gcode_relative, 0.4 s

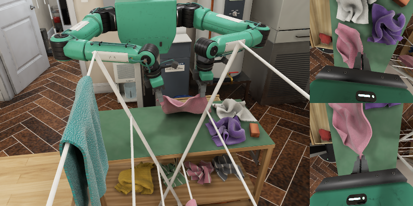R 586 15 986, -5 20 -98, 99 12 -2, 3. L 583 199 991, -3 0 -100, 100 -2 -3, 4. Base. Camera 1498 -81 1531, -85 7 -53, 10 99 -4

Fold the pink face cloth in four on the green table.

T1 G91 G1 X1.6 Y-37.1 Z39.2 A-3.3 B-0.6 C-2.0 S0.2
T2 G91 G1 X5.6 Y-29.2 Z38.0 A0.1 B-0.7 C0.0 S0.0
